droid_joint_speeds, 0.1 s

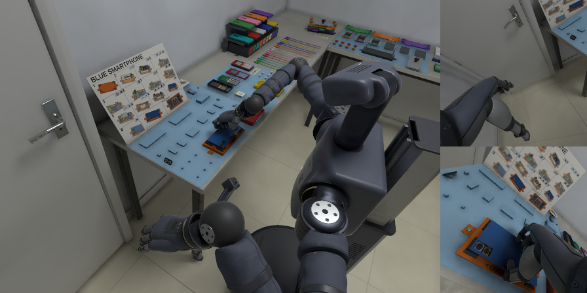R joints 99 58 -103 133 52 -81 90, 468 -210 27, 0 0 -100, 98 -18 0, 28, tips 16 17 107, 16 77 107, 6 44 74, -10 40 66, -22 39 59. L joints 84 100 -46 126 96 -87 29, 364 405 220, 0 0 -100, -100 0 0, 96, tips 15 12 123, 21 -106 124, 4 -106 125, -13 -107 122, -28 -104 102. Torso joints 539. Base. Camera 202 635 800, 23 -68 -69, -93 -37 7

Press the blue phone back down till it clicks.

[-0.05, -0.01, -0.02, -0.01, -0.07, 0.03, 0.02, 0.71, 0.000, 0.000, 0.000, 0.000, 0.000, 0.000, 0.000, 0.000, 0.000, 0.000, 0.000, 0.000, 0.000, 0.000, 0.000, -0.01, -0.02, 0.00, -0.01, -0.01, -0.01, 0.01, 0.00, 0.000, 0.000, 0.000, 0.000, 0.000, 0.000, 0.000, 0.000, 0.000, 0.000, 0.000, 0.000, 0.000, 0.000, 0.000, -0.001, 0.000, 0.000, 0.00]
